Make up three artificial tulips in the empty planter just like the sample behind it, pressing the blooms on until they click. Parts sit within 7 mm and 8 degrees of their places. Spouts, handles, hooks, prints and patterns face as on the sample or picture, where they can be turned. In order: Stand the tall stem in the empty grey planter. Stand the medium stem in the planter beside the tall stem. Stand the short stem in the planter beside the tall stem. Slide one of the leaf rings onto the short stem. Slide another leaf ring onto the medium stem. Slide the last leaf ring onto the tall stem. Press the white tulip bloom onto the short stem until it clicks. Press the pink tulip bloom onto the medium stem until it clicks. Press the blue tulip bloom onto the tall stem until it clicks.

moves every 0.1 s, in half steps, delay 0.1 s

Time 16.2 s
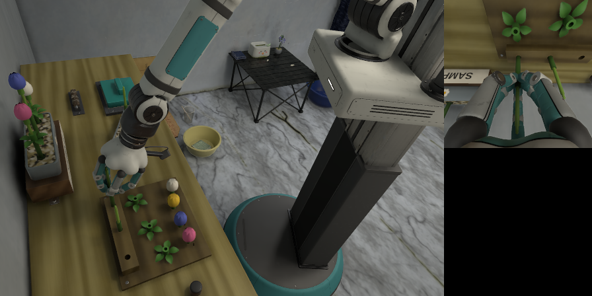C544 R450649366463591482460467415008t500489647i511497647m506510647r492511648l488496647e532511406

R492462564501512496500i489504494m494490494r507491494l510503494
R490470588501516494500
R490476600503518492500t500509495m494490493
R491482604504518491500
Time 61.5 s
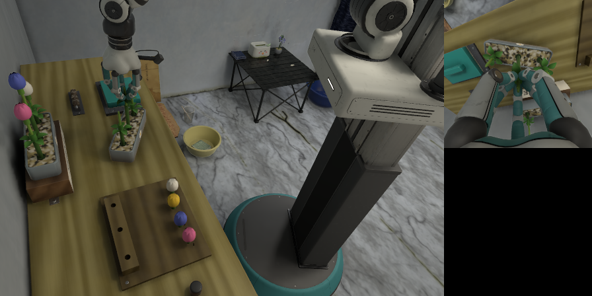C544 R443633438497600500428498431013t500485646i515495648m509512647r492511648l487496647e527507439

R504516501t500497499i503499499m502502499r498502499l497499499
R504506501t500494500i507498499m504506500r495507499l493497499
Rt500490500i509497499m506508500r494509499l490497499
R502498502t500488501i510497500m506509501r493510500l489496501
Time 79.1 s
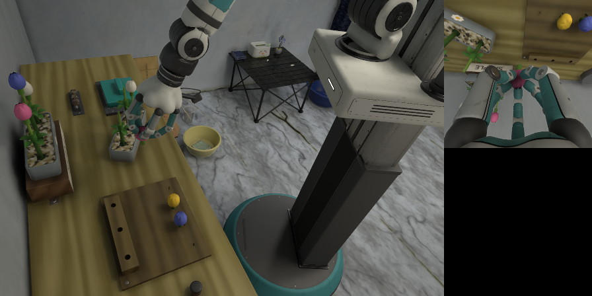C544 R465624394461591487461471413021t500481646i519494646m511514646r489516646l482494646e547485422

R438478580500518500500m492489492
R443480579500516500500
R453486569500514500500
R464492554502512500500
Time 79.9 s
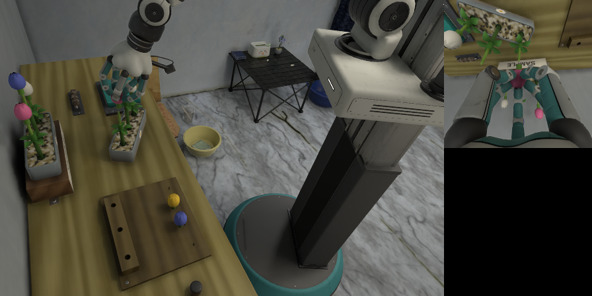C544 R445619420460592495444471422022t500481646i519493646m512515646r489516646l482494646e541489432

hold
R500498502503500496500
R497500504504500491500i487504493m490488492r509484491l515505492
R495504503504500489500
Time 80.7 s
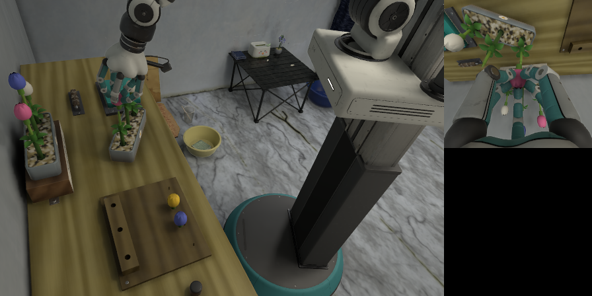C544 R444621421467594498442478421024t500480646i519493646m512515646r488516647l481494646e538492432

R502512502
R502512502
R504514503t500513493m490487491r510483489l516505491
R504514503t500515492i484505492m489485490r512481487l519505489
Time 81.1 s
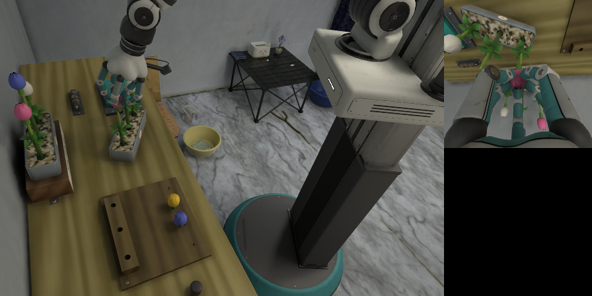C544 R444623420467594498442478421024t500480646i519494646m511516646r488516647l481494646e537493432

Rt500516491i483505490m488483488r513480485l521506488
Rt500517491i482506490m487482488r514479485l522507487
R506514503i482505490
hold
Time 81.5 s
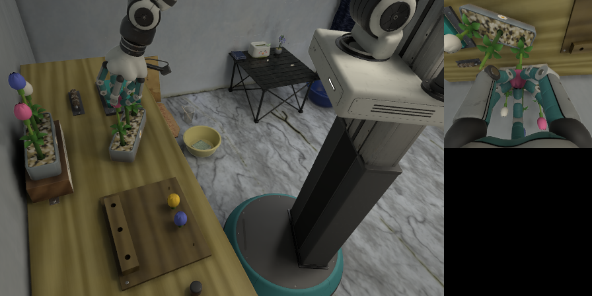C544 R443623420467594498442478422023t500480646i519494646m511515646r488516647l481494646e537493432

R506512503
R506504503
R506494503
R506484503
R504476503t500515491i485504492m489485490r512482487l518506489
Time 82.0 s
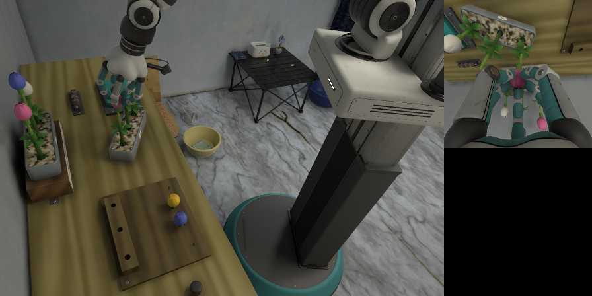C544 R444622421468595498442479421023t500480647i519494646m512515646r489516646l482494646e538492432

R504478503t501513493i488503494m491488492r510484490l515505492
R504484503
hold
R502496500
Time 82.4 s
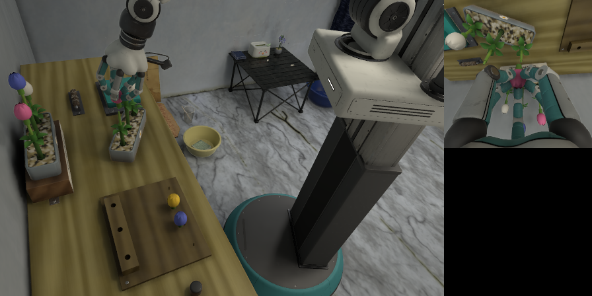C544 R444619421467595498442479421023t500480646i519493646m512515646r489516647l481493646e539490432

hold
R502498502
hold
hold
R504502501497500504500
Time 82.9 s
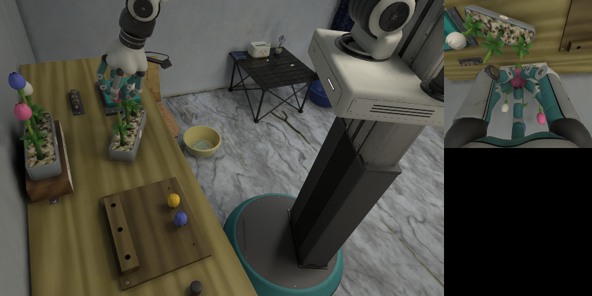C544 R444619421468595498442479421023t500480646i519493646m512515646r489516647l481493646e539491432

R504506501495500507500
R504510501493500507500
R502510500495500505500
R502512502497500504500
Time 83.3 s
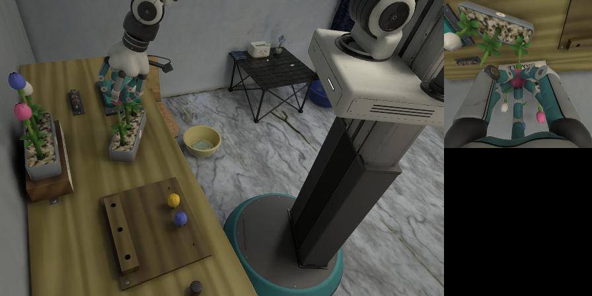C544 R444621420464593495443473422023t500480646i519493646m512515646r489516647l481493646e539491432

R502510502
R504510503
R502510502
R502512502
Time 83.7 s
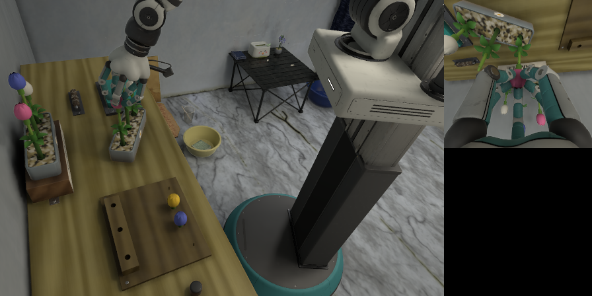C544 R444624420463593494443472423023t500480646i519493646m512515646r489516647l481493646e538492432

R502510502
R504506503t501513493i489503495r509484490
hold
hold
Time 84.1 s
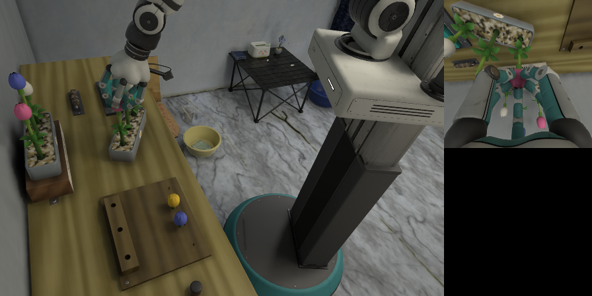C544 R444626420463593494443472423023t500480646i520493646m512515646r489516647l481493646e537493432

hold
R502506502
R502514502
R502518502
R504524501t501515492i486504493m489487491r511481488l518505490
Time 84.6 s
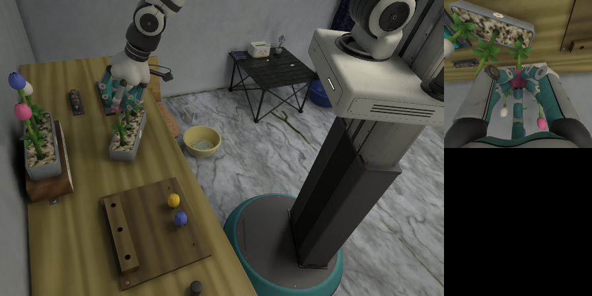C544 R444626420462592494443472423024t500480646i519493646m512515646r488516647l481494646e536494432

R506530501t501516491i485504492m487484489r512479486l520505488
R508536503i480506487m486481487r514480486l522507487
R509536504m487481487
Rl522506487
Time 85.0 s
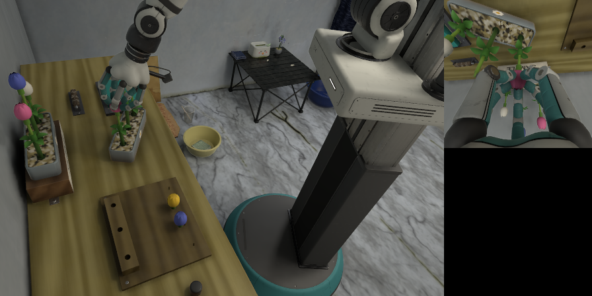C544 R443627420461592494444471423024t500481645i518495645m511516646r488517647l481495646e536494432

R508536501
hold
R510532502t500511494i485504492m490485491r512484490l517504491
R509516504t500504498i495501497m497495497r504494497l506502497
R508500503501502494500t500499500i501500500m500499500r500500501l500500501
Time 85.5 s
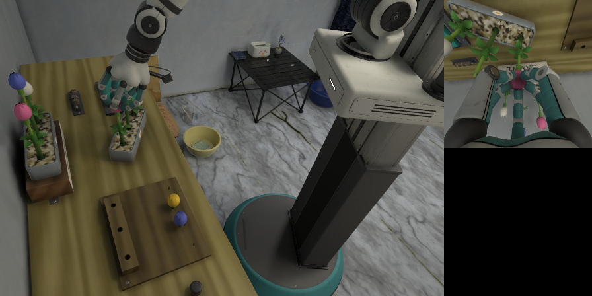C544 R444627420461592494444471423024t500481645i518495645m511517646r488517647l480495646e536494432

R504496501501512496500m500501500r499500500l499500500
R504498501500522498500r499500500
R504500501500516500500t500499499i501500499m500501499r500500499l499500499
Rt500497500i503499500m502502500r499502500l498499500
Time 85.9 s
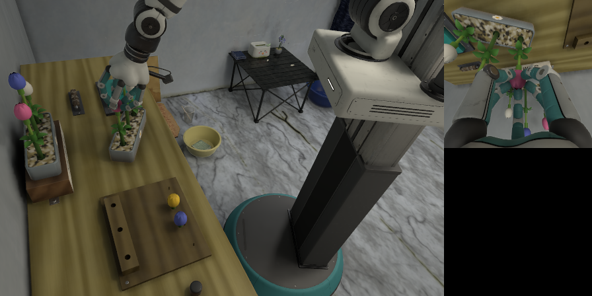C544 R444626420462593498436472428028t500479646i520495645m512518646r486519648l478494646e537494431

Rt500492500i507497500m505506500r496506499l494497500
Rt500489501i510496501m508510500r493510499l489495500
Rt500490500i509496501m507508500r494508499
Rt500494501m504505501r496505500
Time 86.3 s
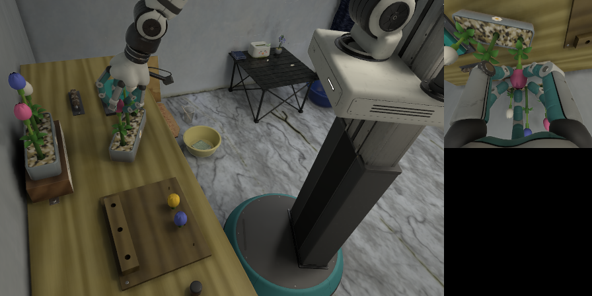C544 R444627420462593498435472429044t500470646i527492646m517525646r482525646l472491646e537494431

Ri504498501m502502501l498499501
hold
hold
R504484503
R504468501
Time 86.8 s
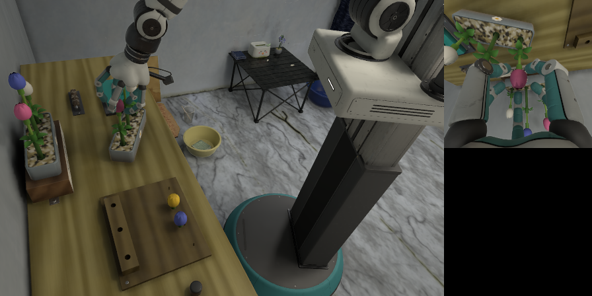C544 R444626420462593498435472429053t500466647i532489647m520528647r480528647l468489647e537494431

R514452488500498500500
R525446474500494500500
R543464453498488500500
R557490433498484502500
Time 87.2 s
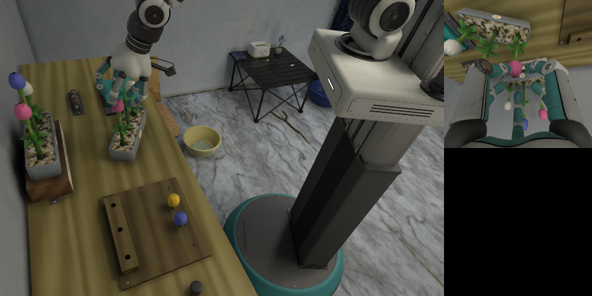C544 R447617417462592498437472427053t500466647i532489647m520528647r480528647l468490647e542488430

R562512426498482502500
R564524426498480502500
R564534430498480502500
R562538430498480502500
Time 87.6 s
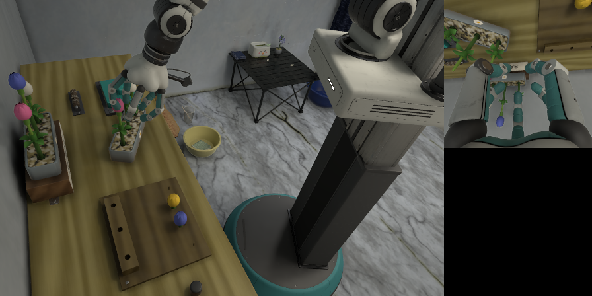C544 R459619401462592491448471420053t500466647i532489647m520528647r480528647l468490647e548484425

R562542430498480500500
R559544432500480500500
R559546432500480502500
R559546432498480502500
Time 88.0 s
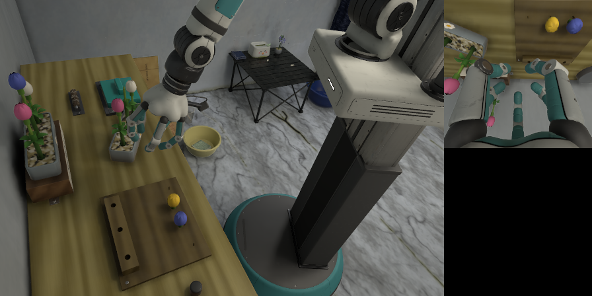C544 R474630383463592485462470412053t500466647i532489647m520528647r480528647l468490647e548487415

R559550434498480502500
R559552434500480502500
R557552435500480502500
R552550440500482502500
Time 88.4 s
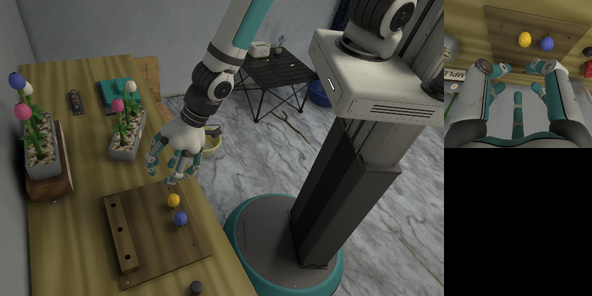C544 R486641369465591478476469408053t500466647i532489647m520528647r480528647l468490647e547493404

R543544453500486502500
R532536467498490502500
R518522481498494500500
R510512492
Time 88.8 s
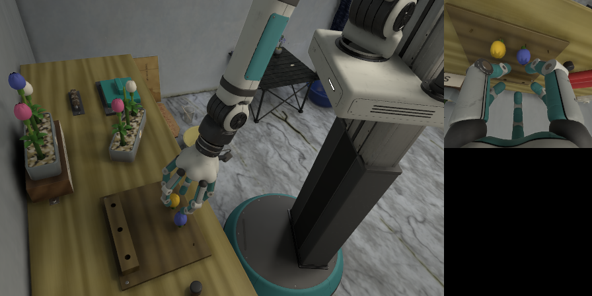C544 R494651359466591475485468406053t500466647i532489647m520528647r480528647l468490647e546499397

hold
hold
hold
hold
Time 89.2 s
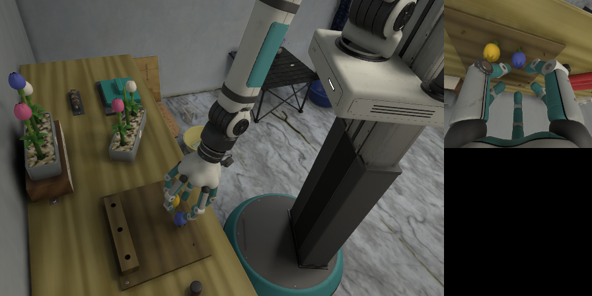C544 R494652358466591475486468406053t500466647i532489647m520528647r480528647l468490647e546500397

R501512504t500502500i498501500m499498500r501499500l502501500
R501526504t500505500i495502500m497496500r503496500l506502500
R501542504500498502500t500505500m497496500
R501550504t500505500i495502500m497496500r503496500l506502500
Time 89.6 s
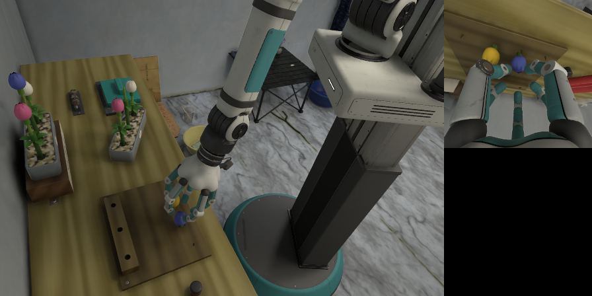C544 R494657358466591474486468406045t500470647i529491647m518525647r482525647l472491647e543504395

R501542504t500505500i495502500m497496500r503496500l506502500
R501526504500500500500t500505500i495502500m497496500r503496500l506502500
R502510502t500505500i495501500m497496500r503496500l506502500
Rt500505500i495501500m497495500r503496500l506502500
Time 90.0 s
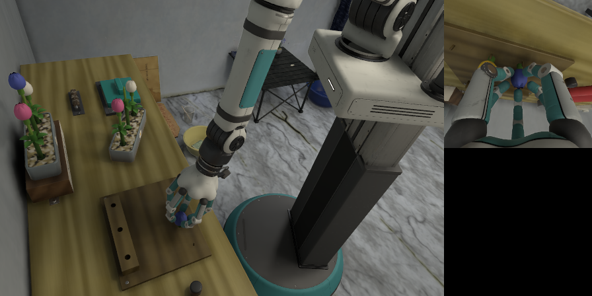C544 R494664359466591474487469406036t500475647i524492647m515521647r484522647l477493647e540510394

Rt500505500i495501500m497495500r503496500l506502500
Rt500505500i494502500m498497500r503496500l502501499
Rt500501500i499500499m500499499r503496500
R502488502t500504498i494502497m496494497r503496498l508502497
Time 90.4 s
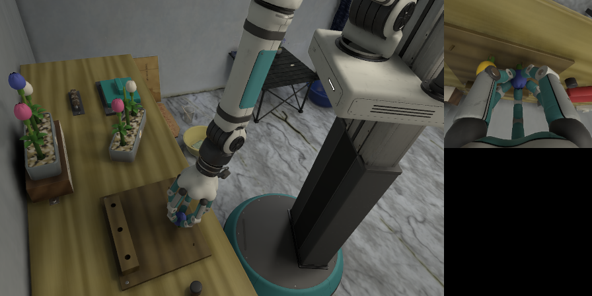C544 R494664359466591474487468406028t500479648i521493648m514519648r487518648l480494648e540510393

R502476502t500510495i486505492m491487492r508489493l517505492
R499456506500502500500t500516491i478507487m486481487r512483487l523507487
R493440515500504500500t500515492i479507488m487482488r511484489l521506488
R482426533500508500500t500512494i483506491m489486491r508488492l516505491
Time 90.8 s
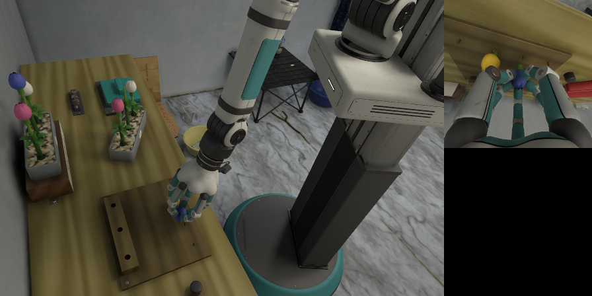C544 R493655360466590475485468406024t500481646i520493647m513517646r488516646l483495647e543503397

R470420551500512500500t500511494
R461424566500516500500m490487492r509488492
R456432573500518498500t500513493i481506489m489485490r511486490l517506490
R453438579500518498500t500514492i479507488m488483489r512484489l519506488
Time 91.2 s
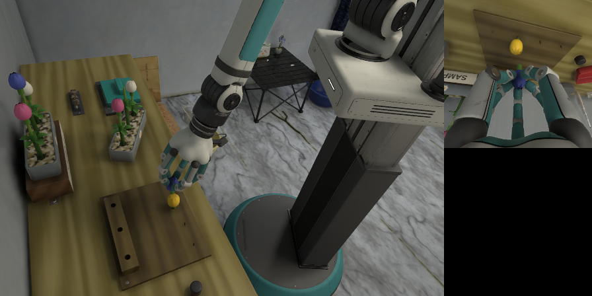C544 R485639373464591479475469408024t500481646i520494647m512517646r488516646l484495647e547491408

R450444582502520500500t500516491i477507486m487481487r513483487l521507486
R448448584500520500500t500511494i484505491m490487492r509488492l515504492
R448450586500520500500i483505490m490486491r510487491l515505491
R447452588500520500500t500512494i481506490m489486491l516505491
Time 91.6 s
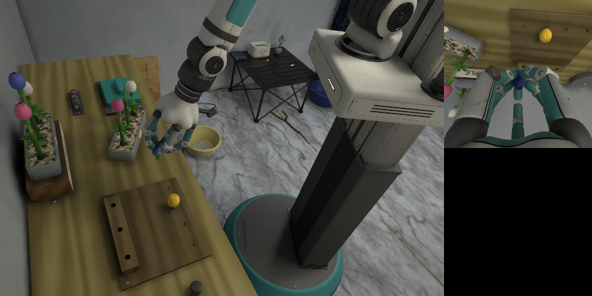C544 R474628390461591485461469413023t500481646i519494646m512516646r488516646l484495646e549485419

R447454590500520498500t500513493i481506489
R446458592500520498500m488485490r511485490l517505490
R447462590500520500500
R447462590500520500500
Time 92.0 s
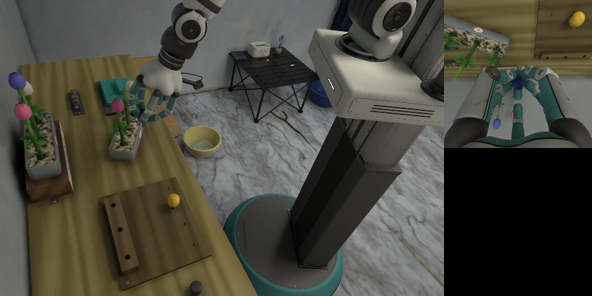C544 R462619410460591491448469420023t500481646i519494647m512516646r488516646l484495646e549482429

R447464590502520500500t500514492i479507488m488484489r512485489l518506489
R447468588502518500500
R449472586500516500500t500515491i478507486m487483488r513484488l519506488
R456478575500514500500
